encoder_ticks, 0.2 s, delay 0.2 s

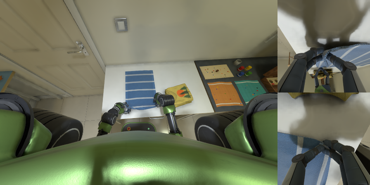R joints -10 -27 126 8 -64 167, 337 -161 800, -6 -2 -100, -93 -37 7, 0, tips 0 -7 143, 12 8 146, -12 2 143. L joints -16 -44 126 8 -26 -148, 293 87 807, 20 -53 -82, 98 18 12, 1, tips 0 10 144, 12 -7 146, -12 -9 146. Torso joints 619. Base. Head 0 66. Camera 90 0 1602, 41 0 -91, 0 -100 0
1933,1745,3481,2140,1321,3950,0,0,-7,143,12,8,146,-12,2,143,1864,1552,3484,2138,1749,364,1,0,10,144,12,-7,146,-12,-9,146,619,0,0,2048,2047,2799

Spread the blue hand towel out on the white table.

1927,1691,3496,2138,1425,3951,52,0,-36,145,12,32,146,-12,37,146,1809,1551,3502,2012,1698,493,40,0,29,145,12,-29,146,-12,-28,146,619,0,0,2048,2047,2799
